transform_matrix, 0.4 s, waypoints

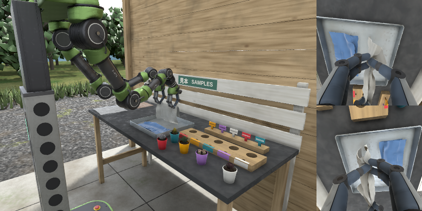R 673 -80 963, 0 0 -100, -100 0 0, 0, tips 0 -6 142, 12 6 144, -12 7 144. L 674 81 961, 0 0 -100, 100 0 0, 0, tips 0 6 142, 12 -5 144, -12 -5 144. Base. Camera -211 -1118 1320, 57 78 -25, 81 -59 -1
right matrix: -0.004 -1.000 0.003 0.673 -1.000 0.004 0.000 -0.080 0.000 -0.003 -1.000 0.963; gripper: 0.000; thumb: 0.000 -0.006 0.142; index: 0.012 0.006 0.144; middle: -0.012 0.007 0.144
left matrix: 0.000 1.000 0.003 0.674 1.000 0.000 -0.002 0.081 -0.002 0.003 -1.000 0.961; gripper: 0.000; thumb: 0.000 0.006 0.142; index: 0.012 -0.005 0.144; middle: -0.012 -0.005 0.144
base: 0.000 0.000 0.000

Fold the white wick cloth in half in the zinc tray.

right matrix: -0.004 -1.000 -0.001 0.623 -1.000 0.004 -0.002 -0.080 0.002 0.001 -1.000 0.966; thumb: 0.000 0.015 0.129; index: 0.012 -0.011 0.135; middle: -0.012 -0.011 0.135
left matrix: -0.002 1.000 0.000 0.624 1.000 0.002 -0.002 0.081 -0.001 0.000 -1.000 0.964; thumb: 0.000 -0.015 0.129; index: 0.012 0.011 0.135; middle: -0.012 0.011 0.135
